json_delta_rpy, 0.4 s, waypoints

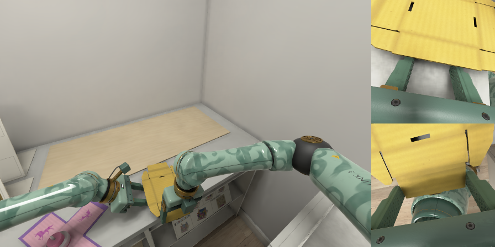R 399 -31 31, -6 21 -98, 26 -94 -22, 89. L 488 78 17, 18 -68 -71, -97 -26 0, 50. Base. Camera 179 -16 530, 81 -15 -56, -18 -98 0

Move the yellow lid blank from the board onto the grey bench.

{"right": {"position": {"x": -0.6, "y": 0.3, "z": -0.4}, "grip": 0.94}, "left": {"position": {"x": 0.0, "y": 0.3, "z": 0.2}, "rotation": {"roll": 0.0, "pitch": -0.1, "yaw": 0.0}}, "base": {"forward": -0.1, "left": 0.0, "turn_left": 0.0}}
